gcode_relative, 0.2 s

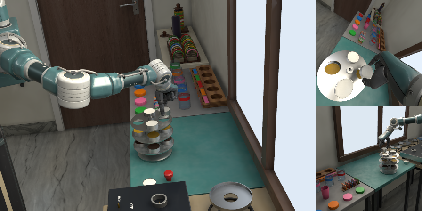R 570 -268 996, 0 0 -100, 50 86 0, 28, tips 15 17 124, 15 75 125, 7 45 62, -10 43 56, -22 42 51. Base. Camera 125 -1631 1745, 26 85 -46, 94 -34 -9

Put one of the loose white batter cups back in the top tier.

G91 G1 X-2.4 Y0.0 Z-4.2 A0.0 B0.0 C0.0 S13.0
